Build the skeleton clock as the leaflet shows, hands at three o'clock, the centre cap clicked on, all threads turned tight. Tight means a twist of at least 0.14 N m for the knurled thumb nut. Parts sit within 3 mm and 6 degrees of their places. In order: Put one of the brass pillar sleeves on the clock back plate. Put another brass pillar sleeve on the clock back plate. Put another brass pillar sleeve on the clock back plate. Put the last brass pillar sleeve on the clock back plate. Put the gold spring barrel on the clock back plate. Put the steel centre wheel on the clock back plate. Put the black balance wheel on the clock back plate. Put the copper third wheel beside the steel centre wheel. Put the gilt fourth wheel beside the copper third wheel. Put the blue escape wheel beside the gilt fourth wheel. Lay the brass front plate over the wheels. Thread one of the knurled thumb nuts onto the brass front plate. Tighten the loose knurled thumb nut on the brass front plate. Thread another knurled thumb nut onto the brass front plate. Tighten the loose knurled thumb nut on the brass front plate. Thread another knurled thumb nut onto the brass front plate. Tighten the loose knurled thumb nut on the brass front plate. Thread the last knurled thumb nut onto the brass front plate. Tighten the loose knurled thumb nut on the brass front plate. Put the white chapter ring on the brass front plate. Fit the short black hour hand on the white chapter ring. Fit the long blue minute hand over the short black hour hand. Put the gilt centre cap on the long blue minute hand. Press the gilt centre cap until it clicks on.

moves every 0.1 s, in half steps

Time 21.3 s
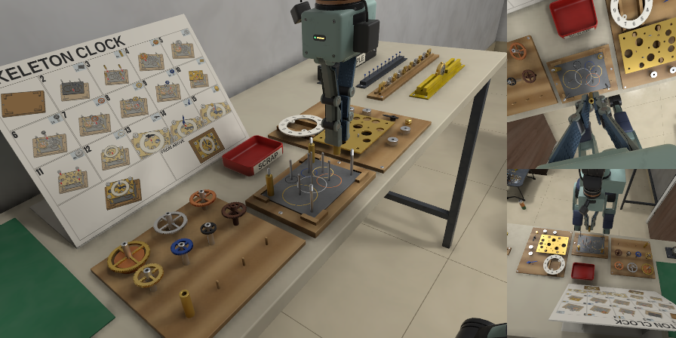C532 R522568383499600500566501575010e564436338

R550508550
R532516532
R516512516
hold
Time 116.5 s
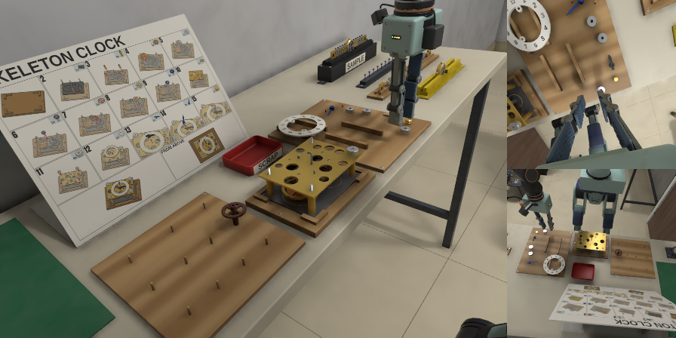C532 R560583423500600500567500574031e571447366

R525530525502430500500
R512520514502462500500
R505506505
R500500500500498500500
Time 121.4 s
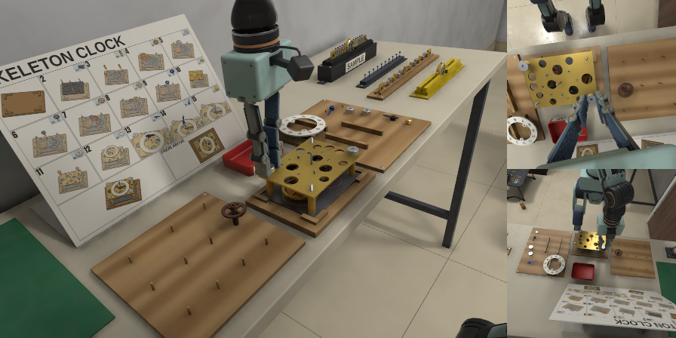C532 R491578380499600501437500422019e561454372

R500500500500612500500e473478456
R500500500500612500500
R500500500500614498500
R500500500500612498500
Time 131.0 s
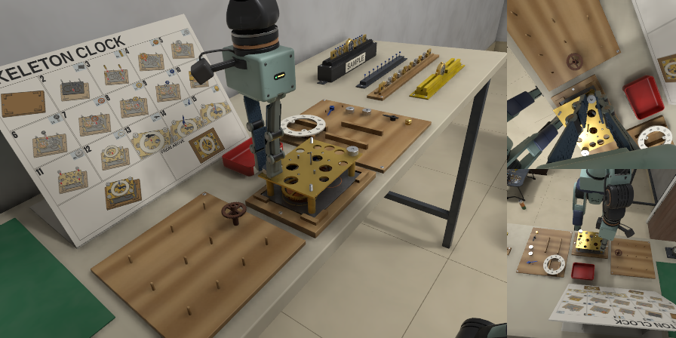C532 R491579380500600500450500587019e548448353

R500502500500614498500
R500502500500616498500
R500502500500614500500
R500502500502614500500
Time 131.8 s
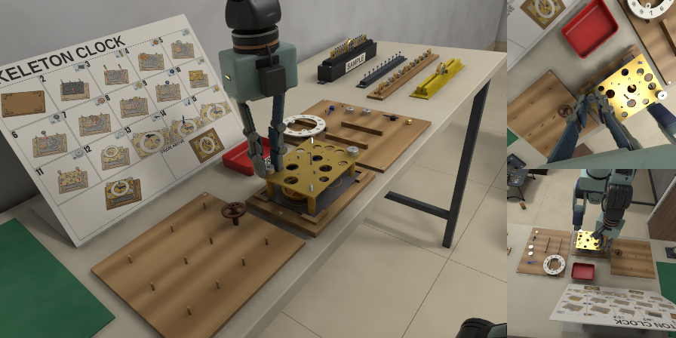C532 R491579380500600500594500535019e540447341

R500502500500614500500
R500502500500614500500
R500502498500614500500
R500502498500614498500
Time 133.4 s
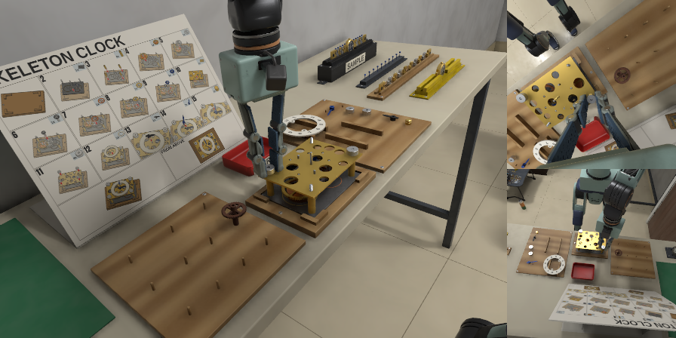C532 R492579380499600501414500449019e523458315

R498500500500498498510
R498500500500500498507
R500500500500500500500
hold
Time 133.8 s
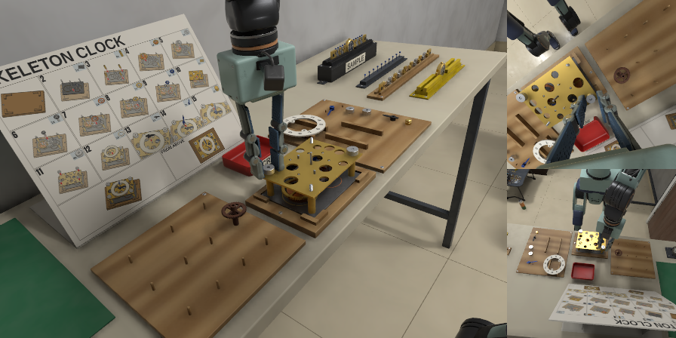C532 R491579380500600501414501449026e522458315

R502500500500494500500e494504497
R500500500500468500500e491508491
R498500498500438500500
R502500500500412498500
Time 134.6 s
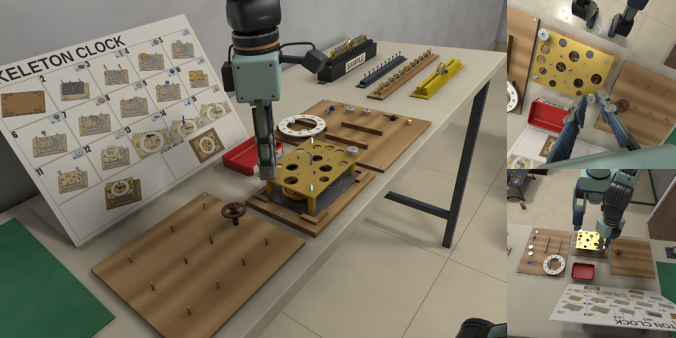C532 R491579380500600501503501400026e527453321

R500498500500384500500
R500498500500386498500
R500500500500388500500
R500502500498386500500
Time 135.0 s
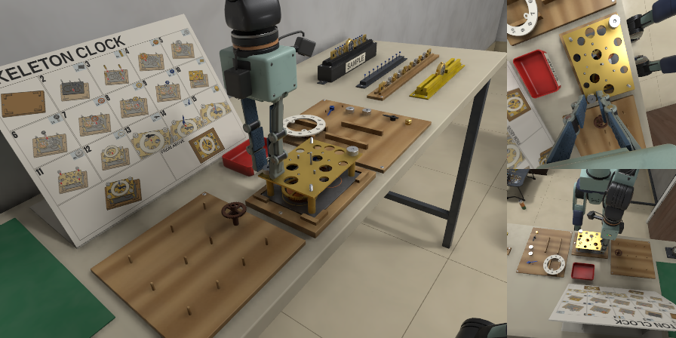C532 R491579380500600501578501438026e532450329

R500500502498386500500
R500500502500386500500
R500500500500386500500
R500498500500386500500
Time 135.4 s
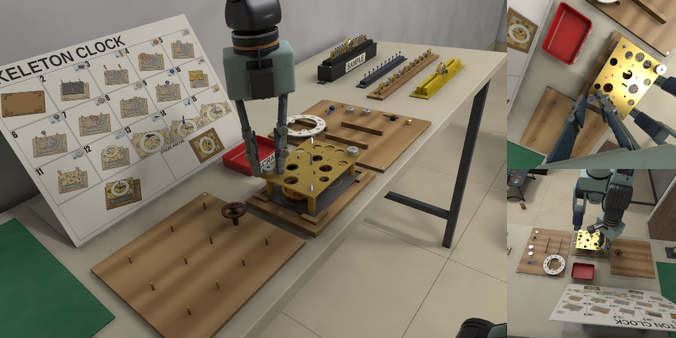C532 R491579380500600501598500519026e537448336

R500500500500386500500
R500500500498386500500
R500500500498386498500
R500500502500386500500
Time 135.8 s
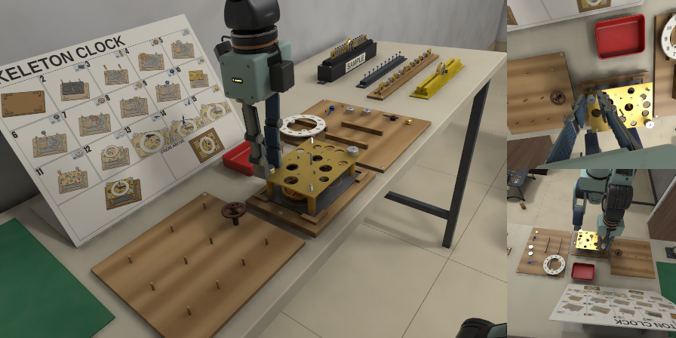C532 R491579380501600500548500587026e541447342

R500500500500386500500
R500500500500386500500
R498500500500386500500
R500500500498388500500
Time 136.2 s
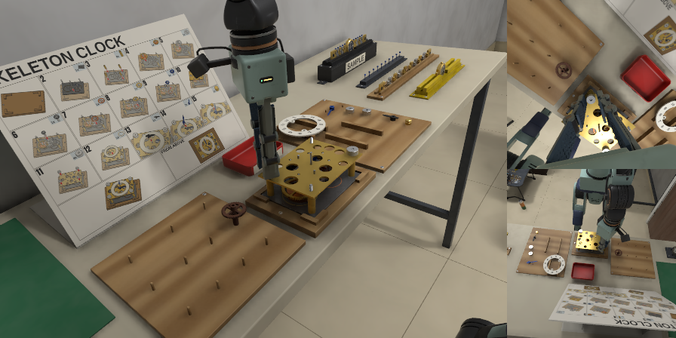C532 R491579380500600501464499593026e545447348

R502500500498388500500
R500500500500384502500
R500502498500386500500
R500502498500388500500
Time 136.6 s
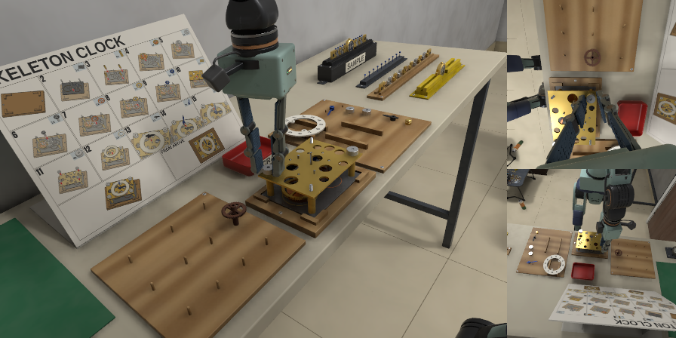C532 R491579380500600501405500533026e549448355

R500500500500388500500
R502498500500388500500
R500500498500386500500
R500502500500386500500
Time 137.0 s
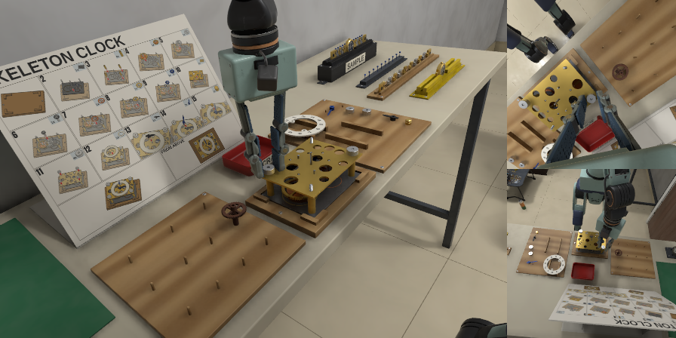C532 R491579380500600501414500449026e554450361

R500500500498390500500e519510526
R502500500498402500500e521512529
R500500498500422500500e527520544
R500500500500456500500
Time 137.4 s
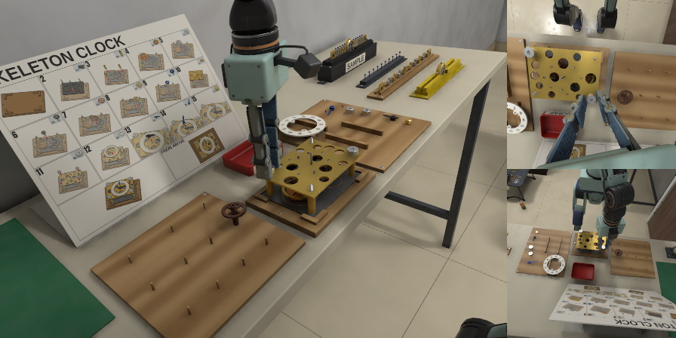C532 R491579380500600501469501405026e559453369

R500500500500486502488
hold
hold
hold
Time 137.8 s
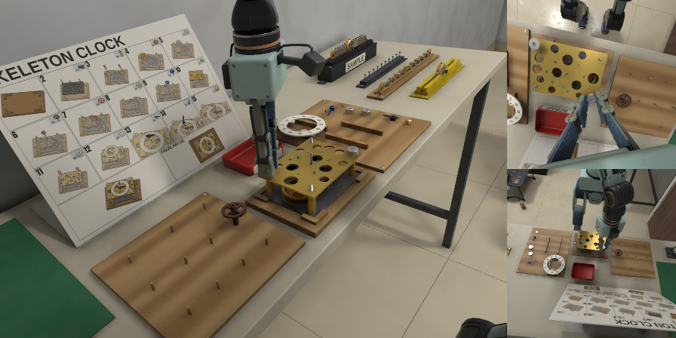C532 R491579380499600501475501403019e560453370

R500500500500506500500e501504506
R500500500500532500493e503508510
R500500500500562500504
R500502500498588500500
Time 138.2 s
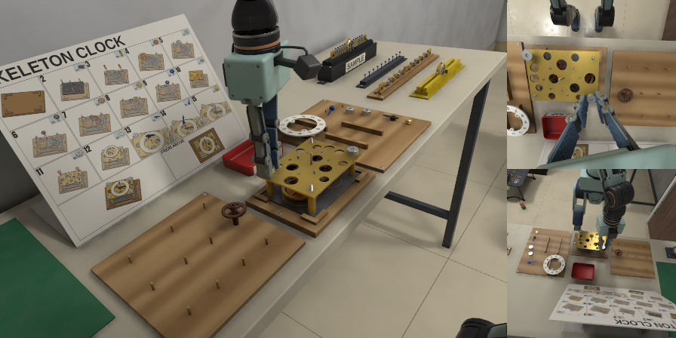C532 R491579380499600501459501409019e560454370

R500502500498606500500
R498502502500614498500e473484460
R498502502500614498500
R498502502500612498500
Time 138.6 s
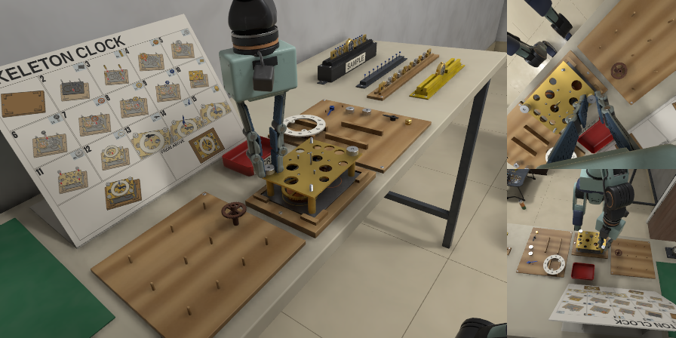C532 R491579380500600500403500475019e555451363

R498502502502614500500
R498502502502616500500
R498502502502614500500
R498502502500612500500
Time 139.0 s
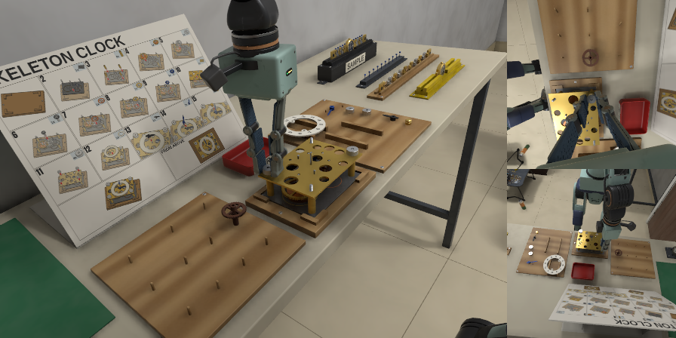C532 R491579380500600501419499558019e551448356

R498502502500614498500
R498502502500614498500
R498502502502614500500
R500502502502614500500
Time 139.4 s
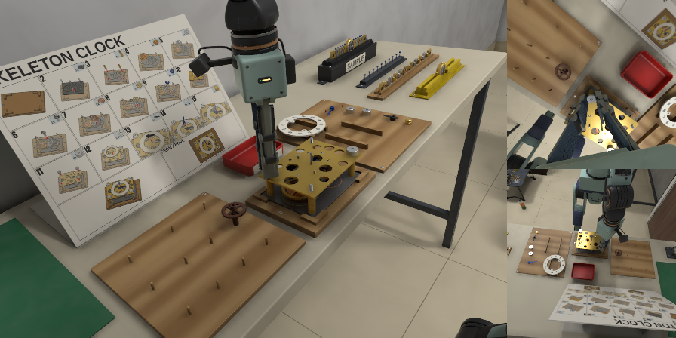C532 R491579380500600500492500600019e546447350

R500502502502614500500
R500502502502616500500
R500502502500614500500
R500502502500614500500
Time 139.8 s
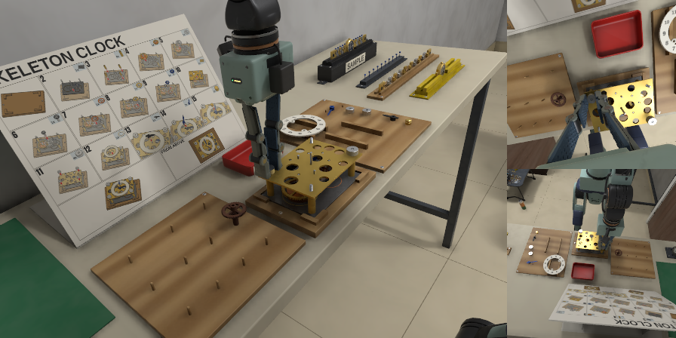C532 R491579380500600500570500571019e543447344

R500502502502614500500
R500502500502614498500
R500502500500614498500
R500502500500614500500
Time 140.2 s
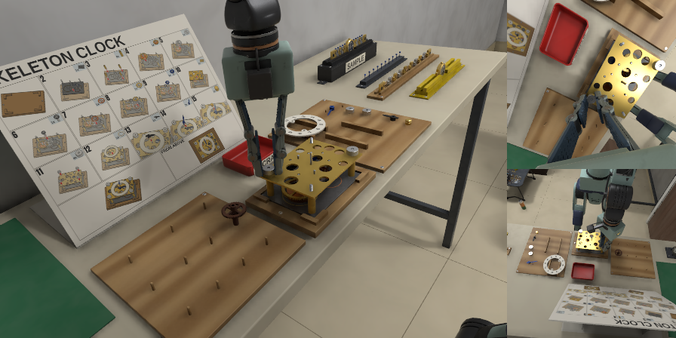C532 R491579380500600500600500493019e538448338

R500502500502616500500
R500500500502612500500
R500500500500614500500
R500500500500614500500
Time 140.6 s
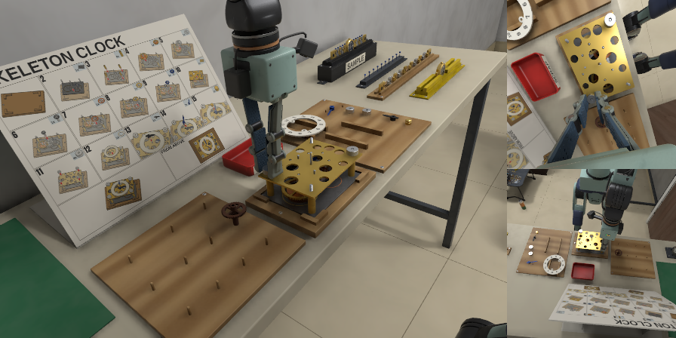C532 R491579380500600500567500426019e534449332

R500500500502614500500
R500500500502614500500
R500500500500614500500
R500500500500612500500
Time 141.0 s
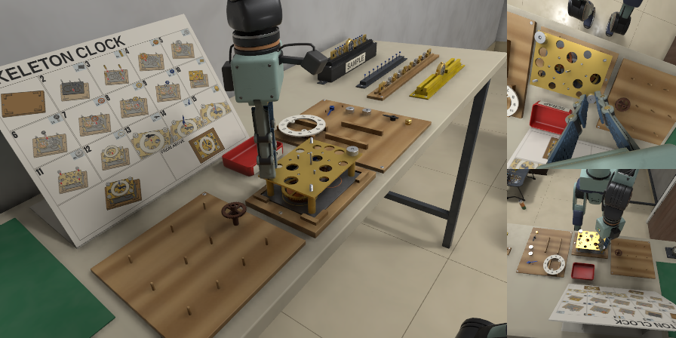C532 R491579380499600500476500403019e530452325

R500500500500612498500
R500502500500598498500e469526460
R500500500502576500500e462534451
R500500500502544500500
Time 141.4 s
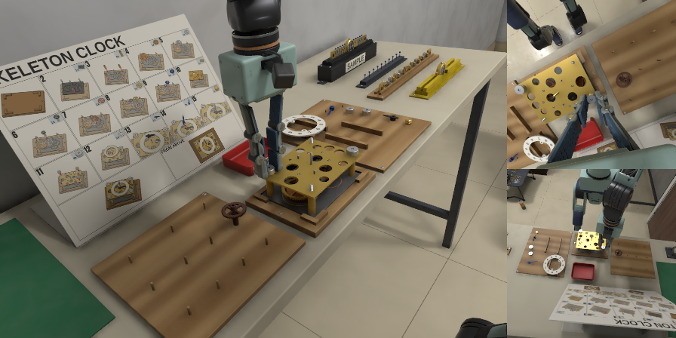C532 R491579380500600500421500439018e523457316

R498500500502514498504
hold
R500500500500500500500
hold
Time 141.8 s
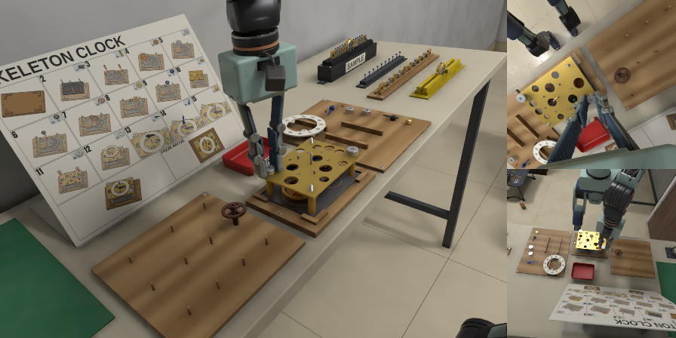C532 R491579380500600501414501449018e522458314

hold
R500500500500498500510
R500500500500498500508
hold
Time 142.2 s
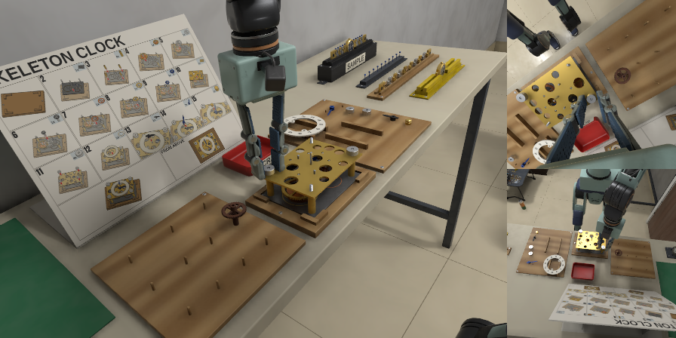C532 R491579380500600501414501449026e522458314

hold
R500500500500484500500
R500500500500454500500
R500500500500422500500
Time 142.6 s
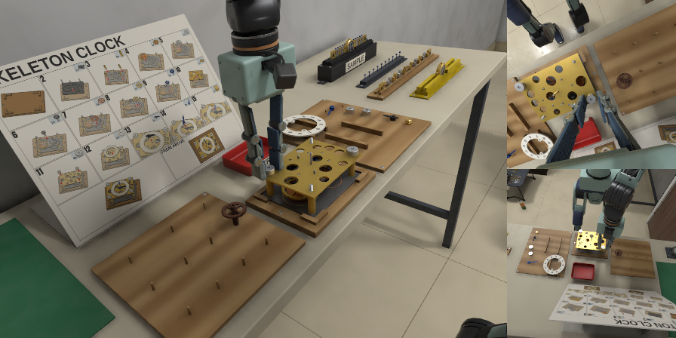C532 R491579380500600501429501430026e523457316

R502500500500400500500
R500500500500388500500
R500500500500386500500
R500500502500386500500
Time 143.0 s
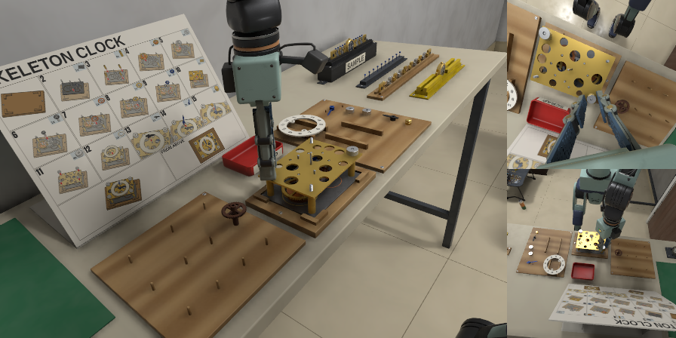C532 R491579380500600501494501400026e528452323

R500498500498384500500
R500498500500386500500
R500500500500384500500
R500500500500384500500
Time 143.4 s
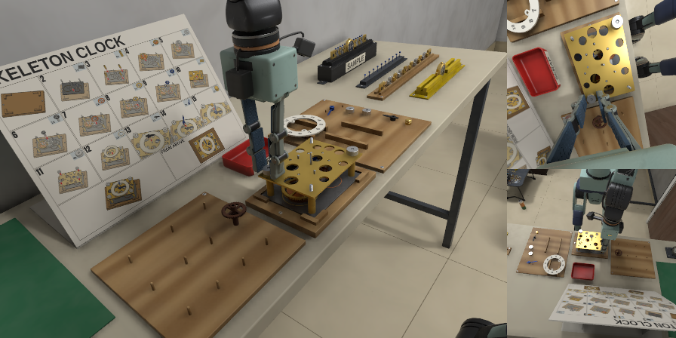C532 R491579380500600501573501432026e533449330

R500500502500386500500
R500500500500386498500
R500500500500386500500e515498524
R500500500498384500500
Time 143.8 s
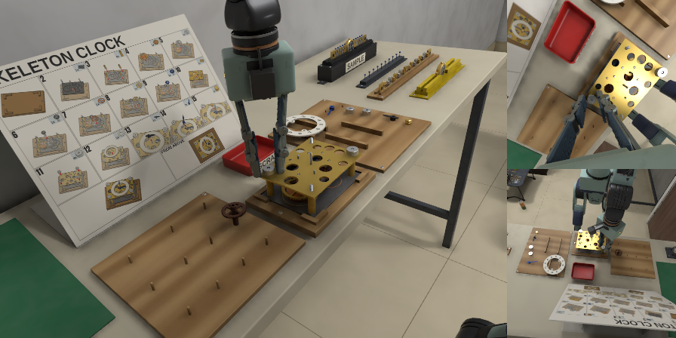C532 R491579380500600501597500523026e537448336

R500500500498386500500
R500500502500386500500
R500500500500384500500
R500500500500386500500
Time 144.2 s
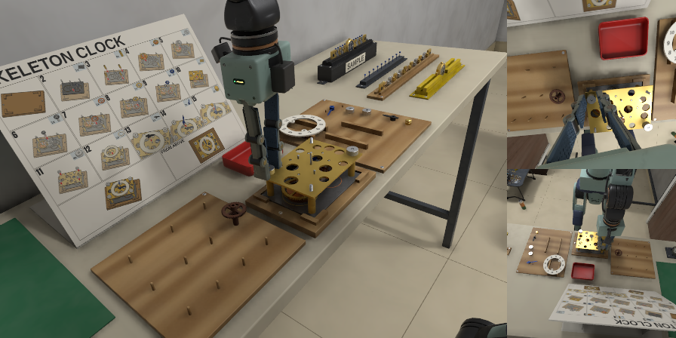C532 R491579380500600501544499590026e541447343

R500500502500386500500
R500500500500386500500
R500500500498384500500
R500500500498384500500
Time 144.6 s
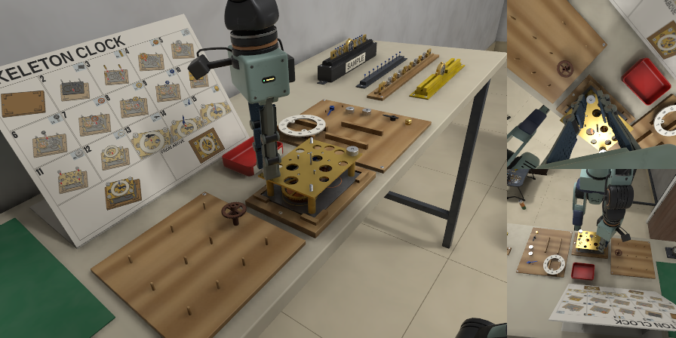C532 R491579380500600500459500591026e546447349

R500500500500386500500
R500500498500384500500
R500502498500386500500
R500502500500386500500
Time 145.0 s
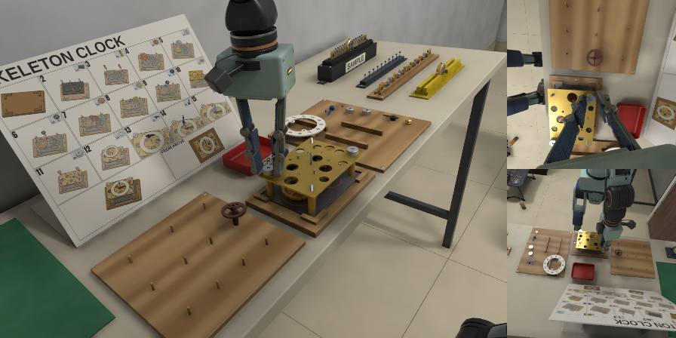C532 R491579380500600501404500527026e550448355

R500500500500384500500
R500498500500394500500
R502500500500410500500
R500502498498438500500
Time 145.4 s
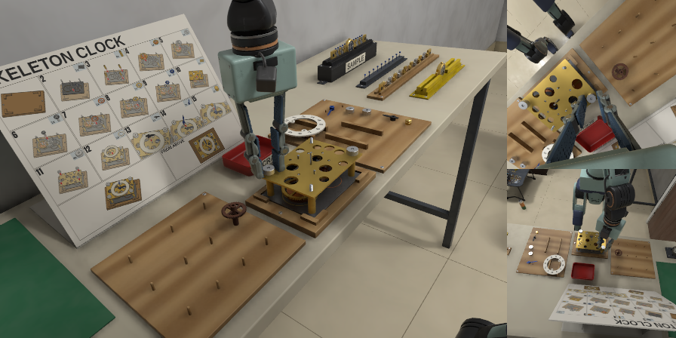C532 R491579380500600502408501460026e554450361

R500500498498472500500
R500500500500494502488
hold
hold
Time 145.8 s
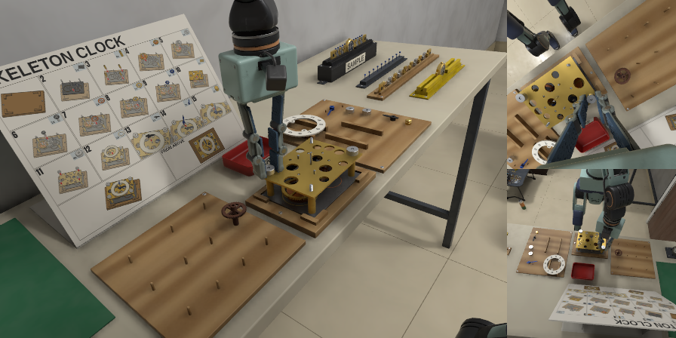C532 R491579380499600501414500449020e555450363

hold
hold
hold
R500500500500516500494
R500500502500546500500
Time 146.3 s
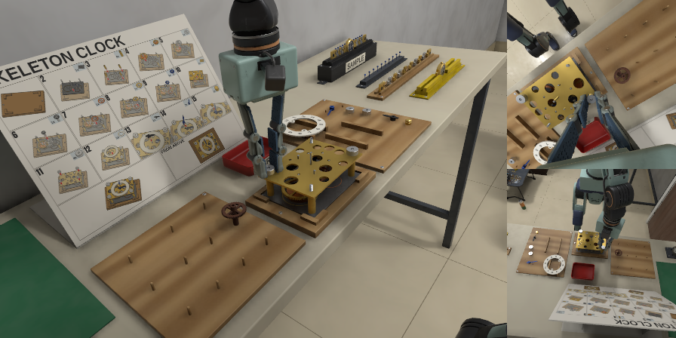C532 R491579380499600501412500453018e554450362

R500500502500574500500
R498500502500594498500
R498500502500604498500
R498500502500608500500
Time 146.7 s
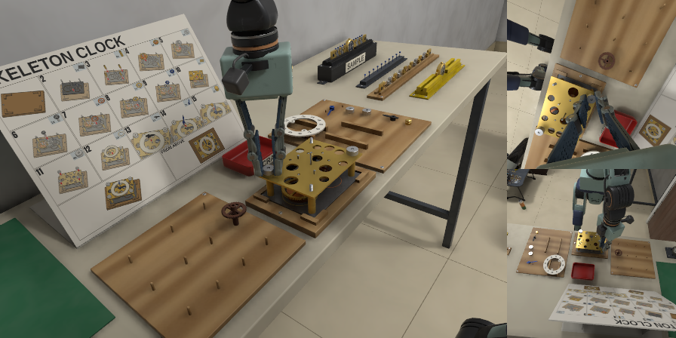C532 R491579380500600501400500508018e551449357

R500500502502610500500
R498500502502608500500
R498500502500608500500
R498500502500610500500
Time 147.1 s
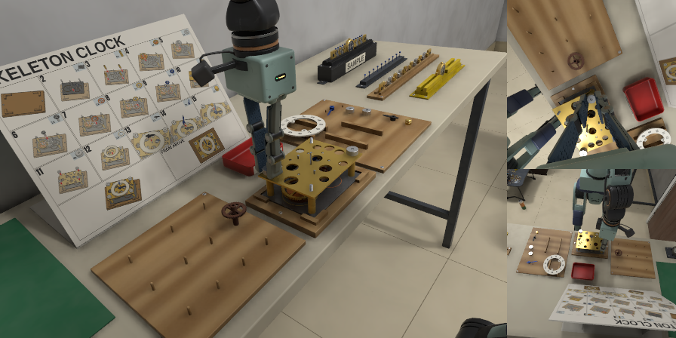C532 R491579380500600500447500585018e547448351

R498500502502608498500e476498467
R498500502502608498500
R498500502500610500500
R500500502502610500500
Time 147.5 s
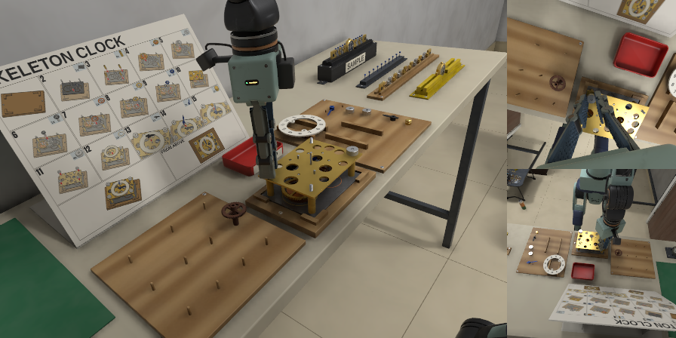C532 R491579380501600500517500599018e543447345

R500500502502610500500
R500500500502610500500
R500500500502608500500
R500500500502608500500
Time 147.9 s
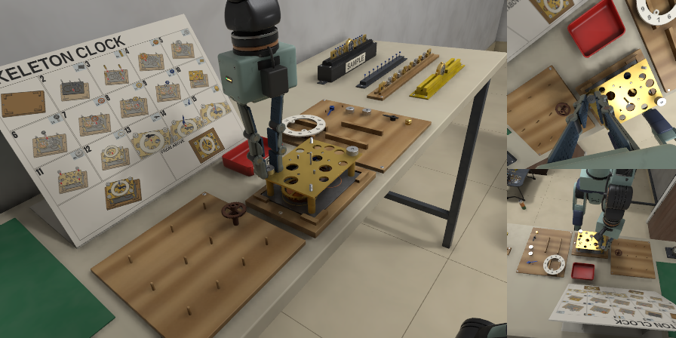C532 R491579380500600500590500544018e539448339

R500500500500608500500
R500500500500610500500
R500500500502610500500
R500500500502610500500
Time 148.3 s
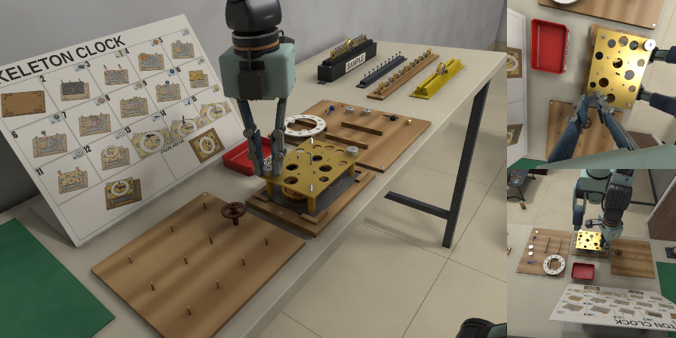C532 R491579380500600500593500464018e535449333

R500500500500610500500e476510465
R500500500500608500500
R500500500500610498500
R500500500500610500500
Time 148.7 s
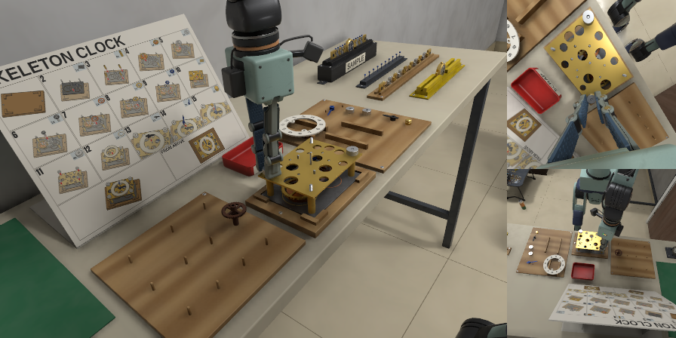C532 R491579380500600500537500407019e530451326

R500500500502602500500
R502500500502588500500
R500500498500560500500
R500500500500528500500
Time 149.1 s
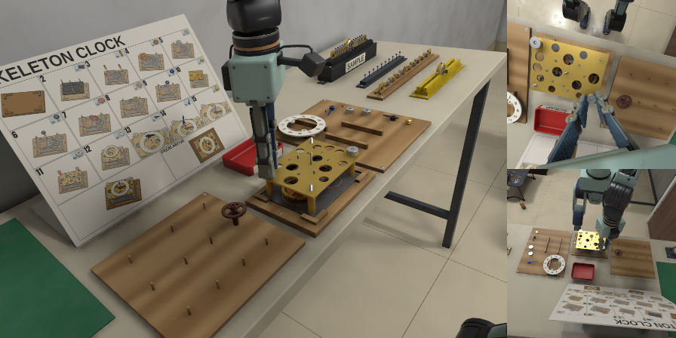C532 R491579380500600501474501403018e527454321

hold
hold
R500500500500500500510
R500500500500500500508
